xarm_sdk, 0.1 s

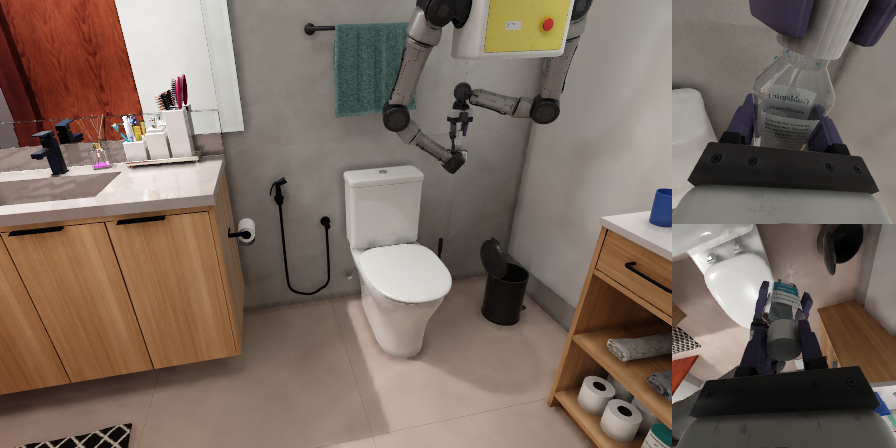R 300 -29 1014, -2 1 -100, -9 -100 -1, 35. L 308 -34 920, 85 -52 -5, -52 -85 1, 60. Base. Camera -1213 801 1385, 89 -16 -44, -19 -98 -3
right.set_servo_cartesian([300.1, -29.2, 1013.6, -179.7, 1.3, -5.3])
right.set_gripper_position(320)
left.set_servo_cartesian([307.8, -34.2, 920.2, 170.4, -87.0, -21.7])
left.set_gripper_position(543)
base.move(0.0, 0.0, 0.0)

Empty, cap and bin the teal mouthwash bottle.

right.set_servo_cartesian([300.1, -29.2, 991.6, -179.6, 1.1, -6.4])
right.set_gripper_position(4)
left.set_servo_cartesian([307.7, -34.4, 899.2, 171.8, -87.0, -21.9])
left.set_gripper_position(462)
base.move(0.0, 0.2, 0.0)
